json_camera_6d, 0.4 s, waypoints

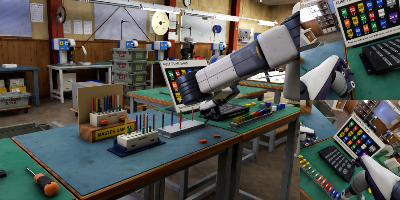R 544 -109 1387, -2 98 20, -80 -13 58, 96, tips 15 -12 123, 21 106 124, 4 106 125, -13 107 122, -28 104 102. L 289 88 1300, 17 83 53, 76 23 -61, 0, tips 18 -37 106, 19 -52 108, 6 -45 63, -10 -43 56, -22 -42 51. Base. Camera 372, 2 -98 -20
{"right": {"position": [0.544, -0.109, 1.387], "rotation": [-0.595, 0.153, -0.789, -0.804, -0.134, 0.580], "gripper": 0.096, "thumb": [0.015, -0.012, 0.123], "index": [0.021, 0.106, 0.124], "middle": [0.004, 0.106, 0.125], "ring": [-0.013, 0.107, 0.122], "little": [-0.028, 0.104, 0.102]}, "left": {"position": [0.289, 0.088, 1.300], "rotation": [0.624, -0.507, 0.595, 0.762, 0.227, -0.606], "gripper": 0.000, "thumb": [0.018, -0.037, 0.106], "index": [0.019, -0.052, 0.108], "middle": [0.006, -0.045, 0.063], "ring": [-0.010, -0.043, 0.056], "little": [-0.022, -0.042, 0.051]}, "base": [0.000, 0.000, 0.000]}

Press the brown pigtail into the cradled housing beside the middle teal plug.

{"right": {"position": [0.544, -0.109, 1.387], "rotation": [-0.595, 0.153, -0.789, -0.803, -0.134, 0.580], "gripper": 0.096, "thumb": [0.015, -0.012, 0.123], "index": [0.021, 0.106, 0.124], "middle": [0.004, 0.106, 0.125], "ring": [-0.013, 0.107, 0.122], "little": [-0.028, 0.104, 0.102]}, "left": {"position": [0.282, 0.078, 1.291], "rotation": [0.631, -0.456, 0.628, 0.764, 0.226, -0.604], "gripper": 0.000, "thumb": [0.018, -0.040, 0.104], "index": [0.019, -0.048, 0.105], "middle": [0.006, -0.044, 0.065], "ring": [-0.010, -0.042, 0.058], "little": [-0.021, -0.040, 0.052]}, "base": [0.000, 0.000, 0.000]}
